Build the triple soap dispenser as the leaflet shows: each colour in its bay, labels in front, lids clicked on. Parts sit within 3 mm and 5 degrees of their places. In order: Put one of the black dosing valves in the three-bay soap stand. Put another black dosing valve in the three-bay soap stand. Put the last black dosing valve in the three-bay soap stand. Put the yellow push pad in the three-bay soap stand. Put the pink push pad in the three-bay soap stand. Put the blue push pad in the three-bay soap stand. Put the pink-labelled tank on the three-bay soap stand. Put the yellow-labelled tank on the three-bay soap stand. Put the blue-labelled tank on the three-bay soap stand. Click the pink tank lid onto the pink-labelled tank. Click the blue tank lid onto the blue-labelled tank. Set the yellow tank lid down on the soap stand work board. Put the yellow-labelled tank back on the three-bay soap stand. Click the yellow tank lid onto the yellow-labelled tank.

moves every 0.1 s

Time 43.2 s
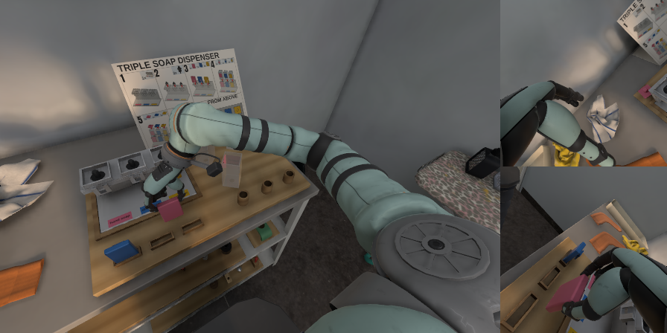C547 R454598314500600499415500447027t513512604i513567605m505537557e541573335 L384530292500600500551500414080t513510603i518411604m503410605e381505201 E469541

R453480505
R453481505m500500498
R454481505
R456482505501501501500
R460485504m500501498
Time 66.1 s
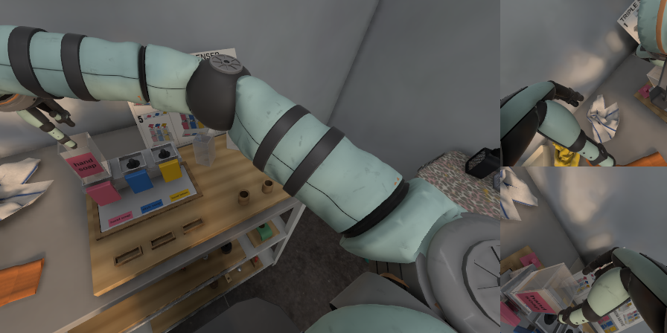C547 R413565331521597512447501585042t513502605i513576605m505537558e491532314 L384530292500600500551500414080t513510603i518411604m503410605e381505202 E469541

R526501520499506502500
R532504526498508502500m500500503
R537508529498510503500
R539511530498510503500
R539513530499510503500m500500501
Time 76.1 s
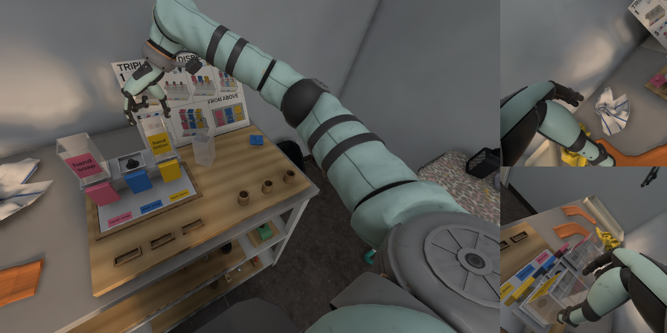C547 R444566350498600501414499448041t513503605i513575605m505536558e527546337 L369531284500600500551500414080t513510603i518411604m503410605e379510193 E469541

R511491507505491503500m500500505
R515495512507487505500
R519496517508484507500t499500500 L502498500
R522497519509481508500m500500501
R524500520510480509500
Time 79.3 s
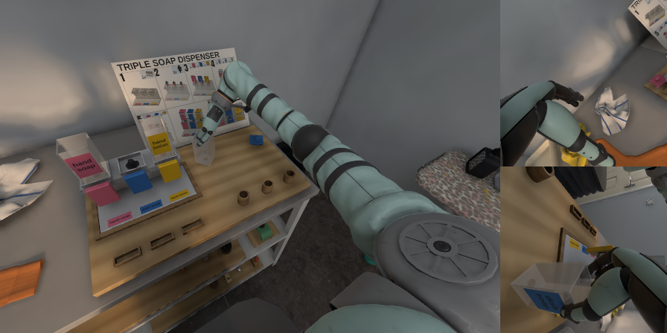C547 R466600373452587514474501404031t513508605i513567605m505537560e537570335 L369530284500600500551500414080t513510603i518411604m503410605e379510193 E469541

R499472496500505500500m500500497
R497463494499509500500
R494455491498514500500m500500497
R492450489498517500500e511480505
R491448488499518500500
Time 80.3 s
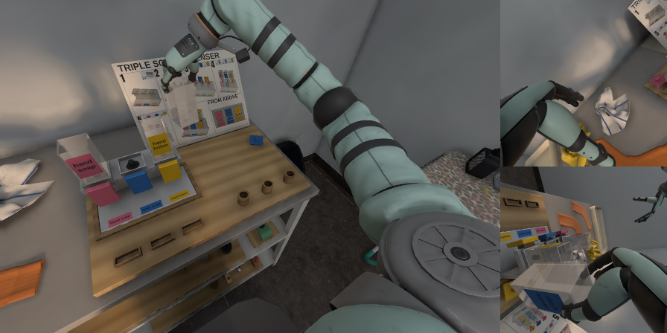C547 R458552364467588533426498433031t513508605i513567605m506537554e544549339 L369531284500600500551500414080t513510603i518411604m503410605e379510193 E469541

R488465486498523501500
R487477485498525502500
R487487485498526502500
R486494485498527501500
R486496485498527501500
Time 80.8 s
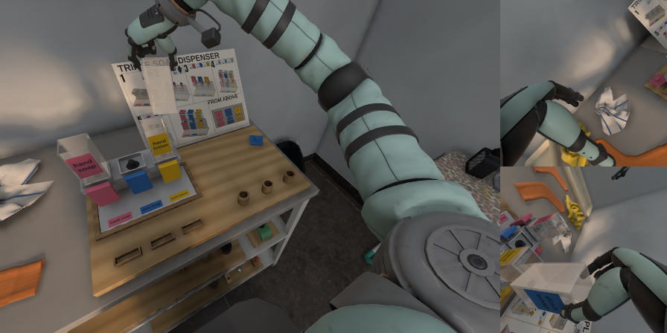C547 R450542357485589542403495476031t513508605i513567605m505538553e542538339 L369531284500600500551500414080t513510603i518411604m503410605e379510193 E469541

R486496485498526502500
R486497485498526503500
R487497485499526502500
R487497485499526502500
R487497485499527503500
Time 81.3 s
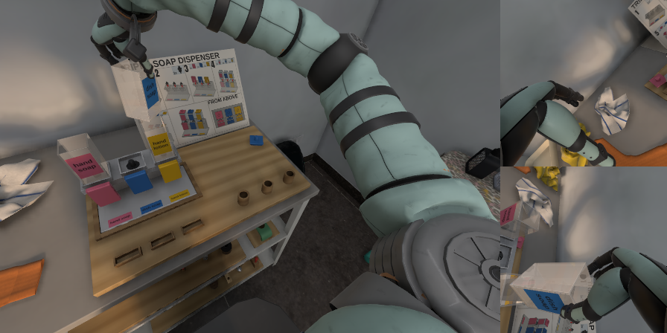C547 R443541350503590543404491526031t513508605i513567605m505538553e533527336 L369531284500600500551500414080t513510603i518411604m503410605e379510193 E469541

R486497485499527503500
R486499486499527502500
R487504486500527502500
R488515487500524502500
R490533489500521502500
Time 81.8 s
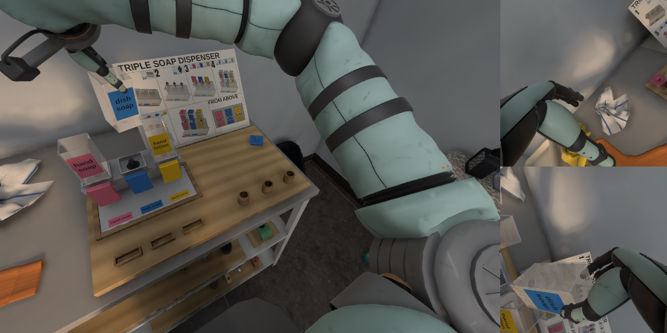C547 R435544342520591536428489569031t513508605i513567605m505538553e516517328 L369531284500600500551500414080t513510603i518411604m503410605e379510193 E469541

R493543491500517502500
R494543492500514502500
R496536494500511502500
R497527495500508501500
R499516496500505500500
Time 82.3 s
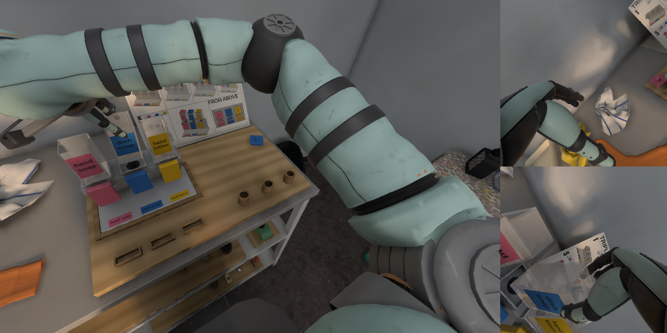C547 R432564339525592530447487584031t513508605i513567605m505538553e506523324 L369531284500600500551500414080t513510603i518411604m503410605e379510193 E469541

hold
hold
R502498499500500501500
hold
hold
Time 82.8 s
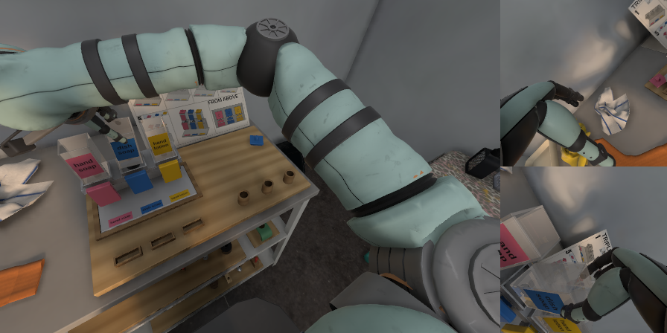C547 R431567338526592530450487586031t513508605i513567605m505538553e505523324 L369531284500600500551500414080t513510603i518411604m503410605e379510193 E469541

R502501501499500501500
R502504502499500503500
R502505502e503510505
R502505500 Le501498501
R503503499
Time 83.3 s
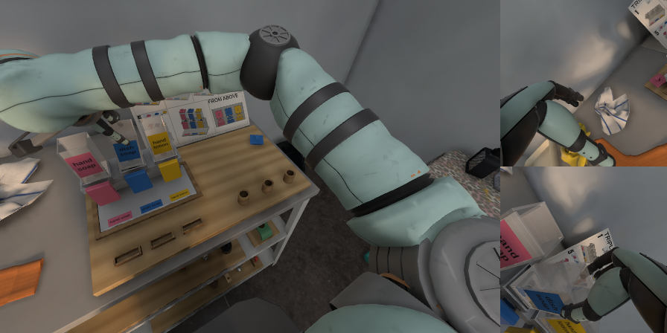C547 R432570339524593529450486586031t512508605i513567605m505538553e506526325 L369531284500600500551500414080t513510603i518411604m503410605e379510193 E469541

R505500498
R504501499499500499500
R500501500499500498500
R495502501498500494500
R491503502497500490500
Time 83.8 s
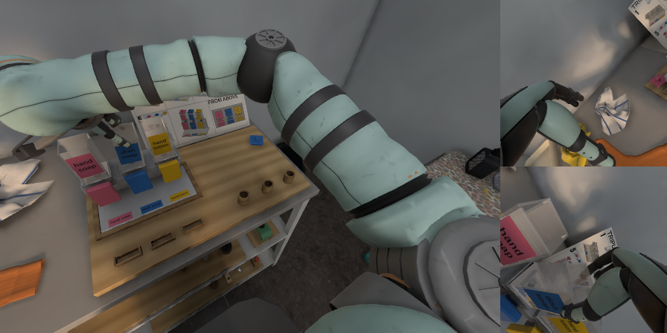C547 R432571339526592528450489586031t512508605i513567605m505538553e504527324 L369531284500600500551500414080t513510603i518411604m503410605e379510193 E469541

R494501501498500492500
hold
R502498499t503522497
hold
hold
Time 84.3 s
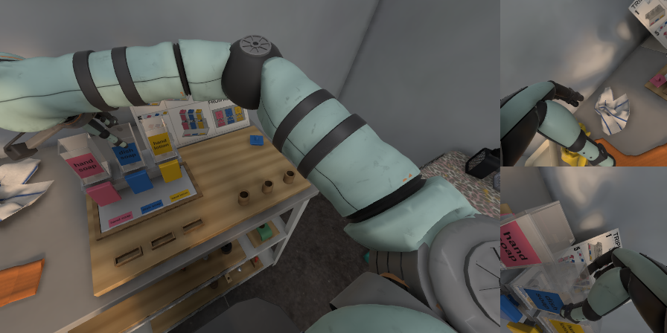C547 R429572340535590525449495586032t513508605i513567605m505538553e500528322 L369531284500600500551500414080t513510603i518411604m503410605e379510193 E469541

hold
hold
R502498500t500523496
hold
hold
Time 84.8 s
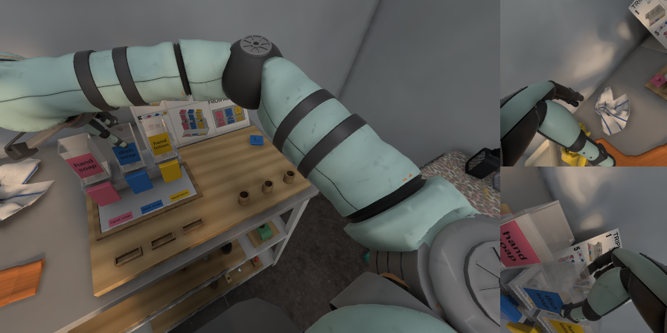C547 R430572340535590525449495586031t513509605i513567605m505538553e501528322 L369531284500600500551500414080t513510603i518411604m503410605e380510193 E469541

hold
Lm500501500
Li498500500m500513500
Li497500500m500540488
Li496500500m501547471
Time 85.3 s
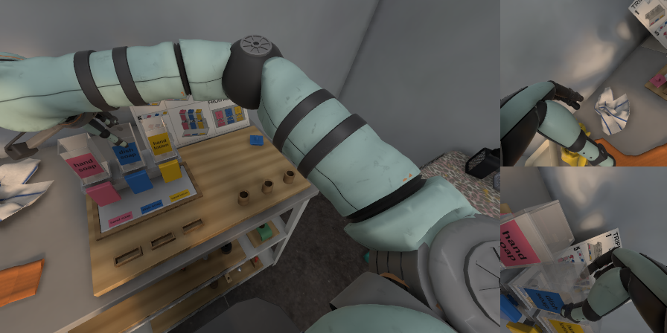C547 R430572340535590525449495586031t513509605i513567606m505538553e501528322 L369531284500600500551500414080t513510603i517411604m503418605e379510193 E469541

Li497500500m502537460
Li498500500m502517468
hold
hold
Lm500501498
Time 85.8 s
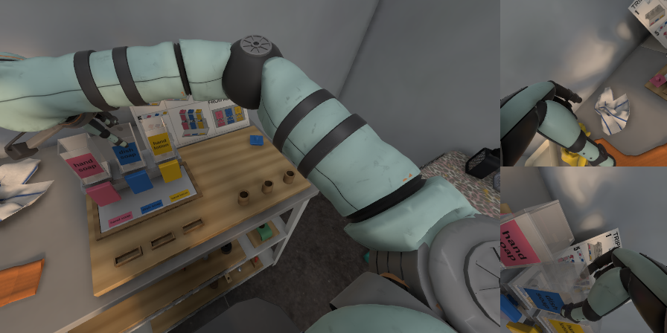C547 R430572340535590525449495586031t513509605i513567606m505538553e501528322 L369531284500600500551500414060t513510603i513411604m505463564e379510193 E469541

R499499500500500498500 Lt500495501i500505501
R495500501499500495500 Lt500489501i500511501
R495501501499500494500t501511499i501489499 Lt500488501i500511501
R498501500t501500500i500500501 Lt500487500i500512500
Rt500499500i500501500 L503501502500501500500t500488500i500513500
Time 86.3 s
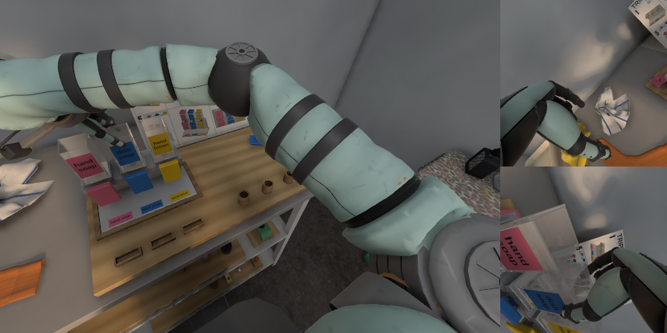C547 R428573340541588524449500586032t513508604i513568606m505538553e497529319 L369531284500600500551500414042t513498605i513424605m505464563e380510193 E469541

Rt500499500i500501500 L505506507500504500500t500488500i500513500
R503497500t500498500i500502499 L507514513500507500500t500487500i500512500
R502493500t500498500i500503500 L508522519500509500500t500496500i500503500
R501486500t500494500i500507500m500499504 L510528523500512500500t501488498i501511498m500500498
R501478499t500496500i500505500m500500505 L512533527501515500500t500501500i500503500m500499500
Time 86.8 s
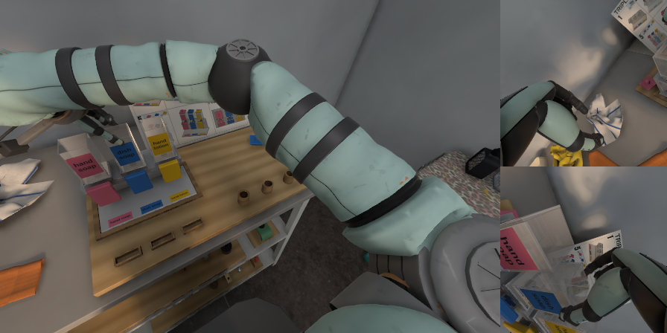C547 R428570340541588524449500586038t513504605i513573606m506537553e497528318 L372541292500600499538499408020t513484604i513438605m505464562e378512198 E469541

R506479501t500498500m500500505 L513536530501516500500t499497500i499502500
R514487507m500500505 L513537531500516500500t500495499i500505499m500499500
R523494513t500501500m500500504 L513537531501516500500t501483496i501515496m500500497
R531495518m500499504 L513537531501516500500t500499500i500501500m500501500
R536494521 L513536531501516500500t499504501i499494501e498517533
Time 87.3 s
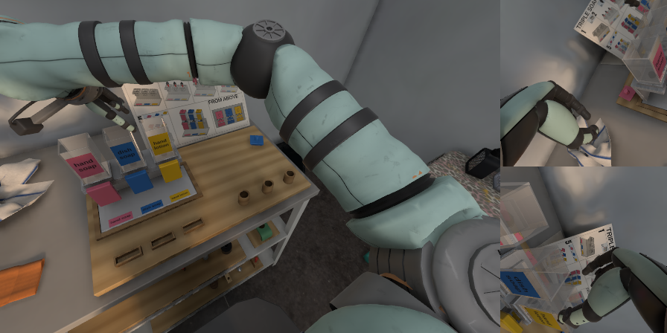C547 R436564345540588525449499586041t513503604i513576606m505537561e506524324 L378562309500600499509499400003t514472602i514450603m505463560e375519213 E469541

R540493523 L513537531501516500500t499509502m500500502e500518534
R542493524 L513537530501516500500e501522534
R542493525 L513536530501515500500i500498501e503529535
R541493525 L512537530501515501500e505531536
R541494525 L512538531501516501500
